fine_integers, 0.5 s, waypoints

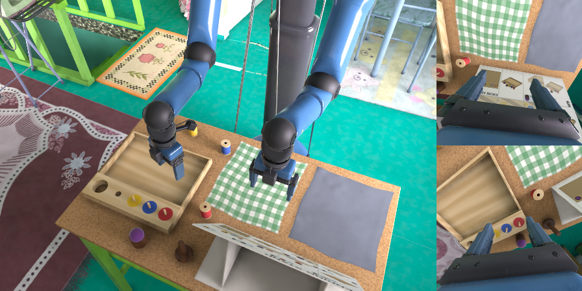R 580 -136 189, 0 0 -100, 32 95 -1, 70. L 541 167 215, 0 0 -100, 0 100 0, 94. Base. Camera 1080 304 1056, -56 -31 -77, -44 90 -4
58006,-13632,18890,-5129,-30972,81,6990,54063,16688,21534,1,-31411,-16,9400,0,0,0

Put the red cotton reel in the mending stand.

58835,-2743,17593,-8065,-30391,41,6690,54070,16711,21519,0,-31412,-1,9400,-1,1,0
